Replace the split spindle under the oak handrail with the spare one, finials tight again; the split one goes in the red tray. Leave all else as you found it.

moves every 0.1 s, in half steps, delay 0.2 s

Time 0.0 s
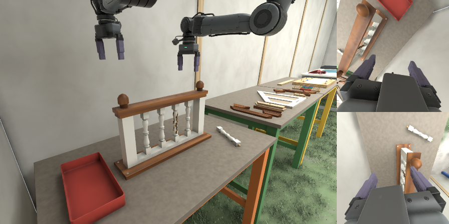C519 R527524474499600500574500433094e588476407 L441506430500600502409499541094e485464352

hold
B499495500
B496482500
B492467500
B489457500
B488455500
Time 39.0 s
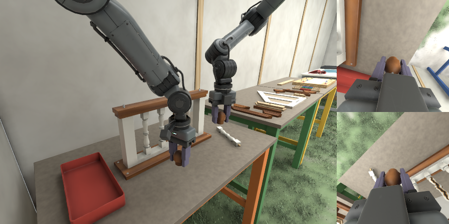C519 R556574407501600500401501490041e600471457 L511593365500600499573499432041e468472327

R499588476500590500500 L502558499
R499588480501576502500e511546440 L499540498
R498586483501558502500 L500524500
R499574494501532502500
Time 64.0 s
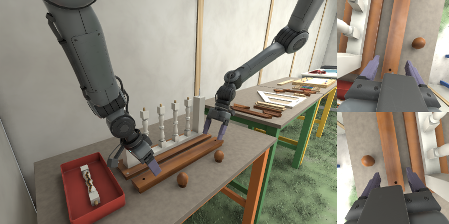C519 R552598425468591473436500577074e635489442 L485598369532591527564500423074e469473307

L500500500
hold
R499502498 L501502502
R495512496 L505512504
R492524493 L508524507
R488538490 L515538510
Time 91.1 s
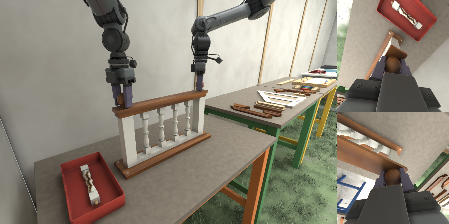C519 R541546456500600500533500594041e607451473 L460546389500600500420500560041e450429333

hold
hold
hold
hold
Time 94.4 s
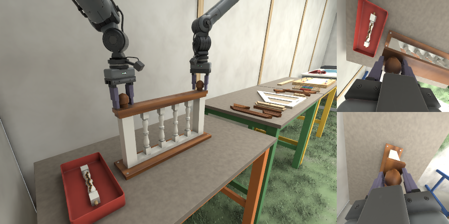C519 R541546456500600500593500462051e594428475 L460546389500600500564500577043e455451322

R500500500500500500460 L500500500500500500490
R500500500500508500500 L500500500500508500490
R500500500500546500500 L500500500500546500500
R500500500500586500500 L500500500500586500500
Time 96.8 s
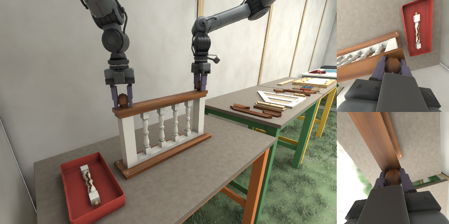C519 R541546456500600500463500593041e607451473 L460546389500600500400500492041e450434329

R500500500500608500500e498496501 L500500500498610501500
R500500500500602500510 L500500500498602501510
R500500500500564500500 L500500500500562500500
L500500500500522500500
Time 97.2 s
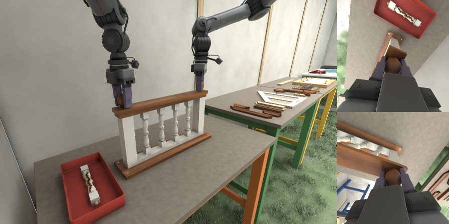C519 R541546456500600500542500591041e607451473 L460546389500600500426500568041e450430333

hold
R500500500500500500500
hold
R500500500500492500500e495492503 L498500501500492500500
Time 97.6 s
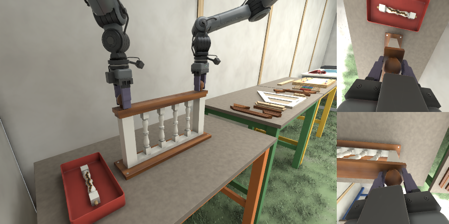C519 R541546456500600500558500581051e608452472 L460546389500600500440500580051e450428334

R500500500500454500500e492482506 L498500501500454500500
R500498500500414500500 L500500500500414500500
R502500499500396500500 L501500497500396500500
R500500500500394500500 L499500498499392503500
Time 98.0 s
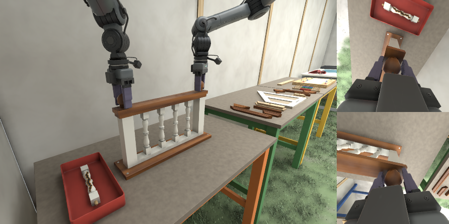C519 R541546456500600500537500593051e607450473 L460546390500600500423500563051e450429334

R500500500500392500500 L500500500501392502500
R500500500500392500500e485470506 L501500502500392500500e502514490
R499500498500392500500 L500500500500392500500
R498500501500392500500 L499500503501394502500
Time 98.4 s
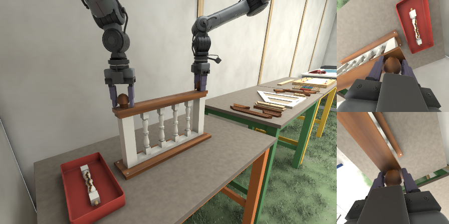C519 R541546456500600500459500591051e605446474 L460546389500600500401500487051e450434330

R501500502500394500500 L501502497500394500500
R502500499500394500500e484470504 L502500499500392500500
R500498500500392500500 L498500501500392500500
R500498500500392500500 L498500501500392500500e503512492
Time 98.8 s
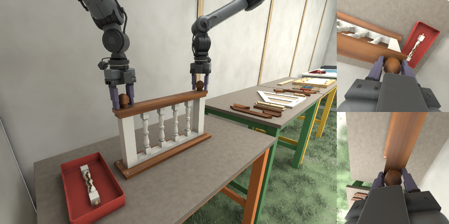C519 R541546456500600500405500533051e602440475 L460546389500600500441500419051e451438328

R500500500500392500500 L499500498500392500500
R500500500500392500500 L501500502501392502500
R500500500500394500500 L502502499501394502500
R500500500500394500500e487484498 L500500500500394500500
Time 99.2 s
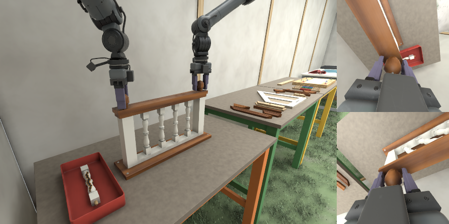C519 R541546456500600500412500453051e598433476 L460546389500600500519500402051e451441326

R499500498500392500500 L500500500500392500500
R500500500500392500500e498496501 L500500500500392500500e504512495
R500500500498392501500e505504502 L501500502500392500500
R500500500498394501500e503502501 L501498502500392500500
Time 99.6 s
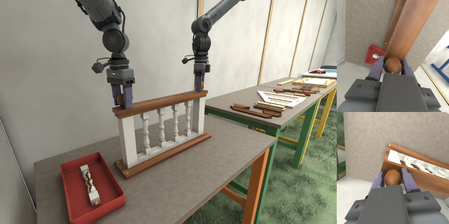C519 R541546456500600500474500403051e594429475 L460546389500600500584500446051e453445324

R499500503500392500500e500500500 L502500499500392500500
R500500500500392500500e497498499 L500500500500394500500
R502500499500392500500e500500500 L499502498500394500500
R500500500500400500460e505504502 L498500501501400502460
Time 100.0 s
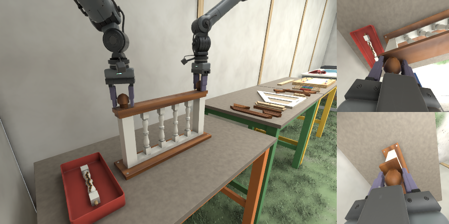C519 R541546456500600500553500415051e595429475 L460546389500600500597500525051e454448323

R502502499500438500460 L500500500500436500460
R500500500500478500460 L500500500500478500460
L500500500
R500500500500500500460 L500500500500500500460
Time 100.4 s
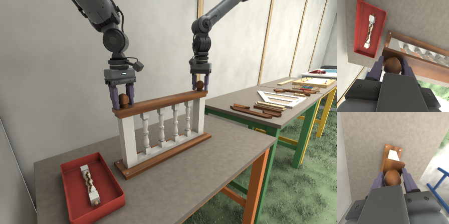C519 R542546456500600500591500458050e595430475 L460546389500600500567500574048e455451322

R500500500500502500490 L500500500500500500490
R500500500500502500490 L500500500500500500490
R500500500500500500490 L500500500500500500490
hold
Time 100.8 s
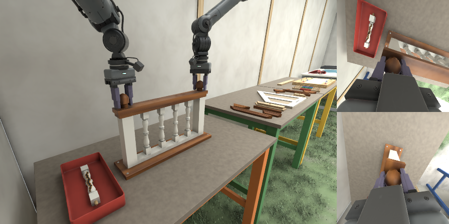C519 R541546456500600500591500458041e595429475 L460546389500600500567500574041e455451322

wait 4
R500500500500544500500 L500500500500546500500
R500500500500590500500 L500500500500590500500
R500500500500604500500 L500500500500604500500e494482505
R500500500500604500500 L500500500500604500500
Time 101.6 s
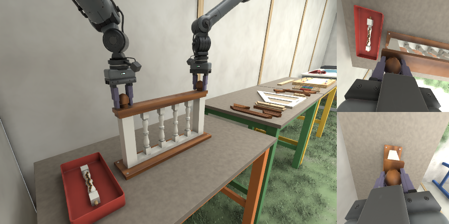C519 R541546456500600500579500438041e596431475 L460546390500600500582500557041e455451322

R500500500500606500500 L500500500500606500500
R500500500500606500500 L500500500500606500500
R500500500500606500500 L499500498500606500500
R500500500500606500500 L499500498500606500500e494482510
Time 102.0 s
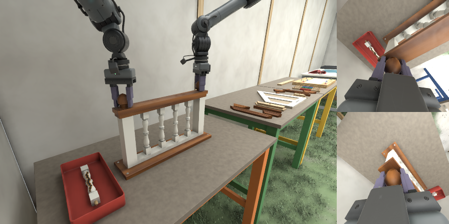C519 R541546456500600500511500401041e600437475 L460546390500600500598500481041e453447323

R500500500500606500500 L499500498498606501500
R500500500500606500500 L499500498498606501500
R500500500500606500500 L499500498498606501500
R500500500500604500500 L497500499498606501500e495480512
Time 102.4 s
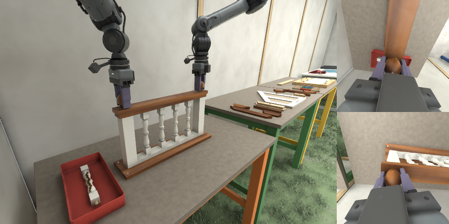C519 R541546456500600500436500423041e604443475 L460546390500600500555500416041e452444324

R500500500500604500500 L497500499498606501500
R500500500500606500500 L498500501498604501500
R500500500500606500500e506516495 L498500501498606501500
R500500500500606500500e500500500 L498500501498606501500
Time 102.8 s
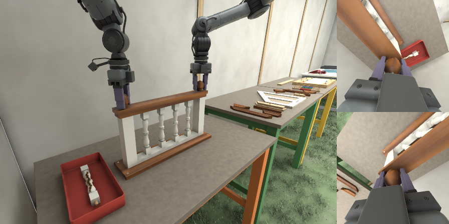C519 R541546456500600500400500492041e606449473 L460546389500600500478500402041e451440326

R500500500500606500500 L498500501498604501500
R500500500500606500500e500500500 L498500501498606501500
R500500500500604500500 L498500501498606501500
R500500500500606500500e496496502 L498500501498606501500e499478519
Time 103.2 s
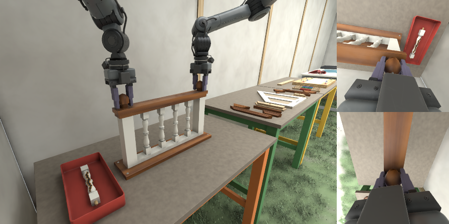C519 R541546456500600500425500566041e607452473 L460546389500600500415500447041e451437328

R500500500500606500500 L498500501498606501500
R502500499500604500500e498498501 L498500501498606501500
R502500499500606500500e498496501 L498500501500606500500
R502500499500602500500e500498500 L498500501500600500500
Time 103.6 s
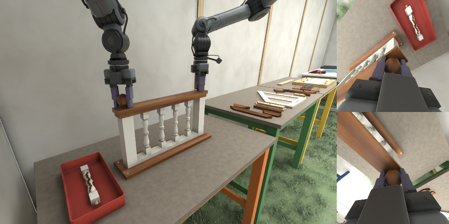C519 R541546456500600500494500600041e607452473 L460546389500600500403500524041e450433331

R500500500500566500500 L500500500500566500500
L499500498500526500500
R500500500500508500500 L500500500
hold
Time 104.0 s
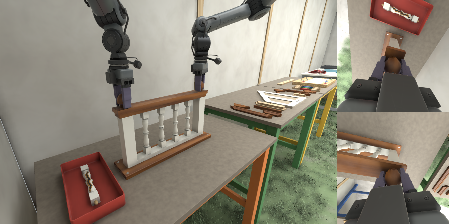C519 R541546456500600500548500588041e607451473 L460546389500600500430500572041e450429334

R500500500500504500529 L500500500500504500529
hold
hold
hold
hold
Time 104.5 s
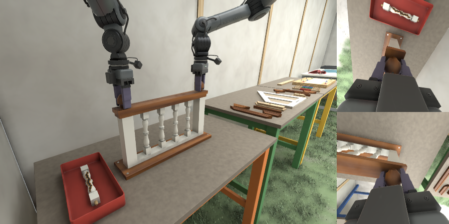C519 R541546456500600500549500587043e607451473 L460546389500600500431500572041e450429334

hold
hold
hold
hold
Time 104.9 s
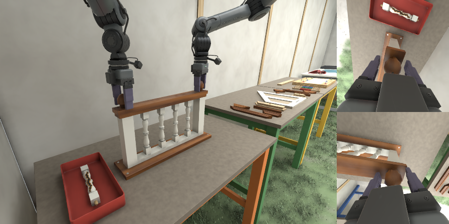C519 R541546456500600500550500587070e607451473 L460546389500600500432500573070e450429334

hold
R500484500e496480509 L500484500
R500464500e493458517 L500464500
R498442501501498502500e492442520 L500442500501498502500
R503430496505492502500e493426522 L504430498506492503500
R508434485520472508500e499430519 L514436493518474509500
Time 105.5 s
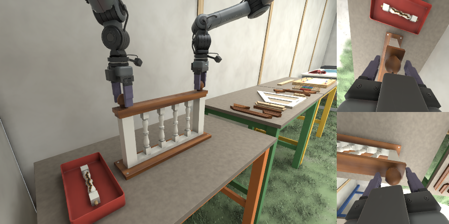C519 R541543456500600500550500587070e607447474 L460543389500600500432500573070e449427332

R513448473533454515500e505450513 L525448482532456513500
R518466466538446516500 L531464477541446517500
R515476467538446516500 L530474480541444517500
R509482475532456513500 L524484485532456513500
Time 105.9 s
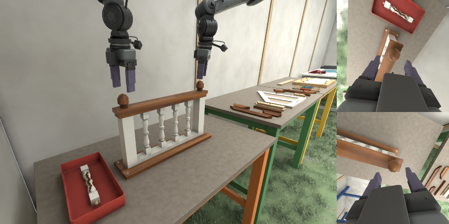C519 R543529453492599513532490594070e607433478 L463529388492599513420486558070e448422319

R508488485521470509500 L513490491521472509500
R503494494510486506500 L504496495510486506500
L502498499
hold
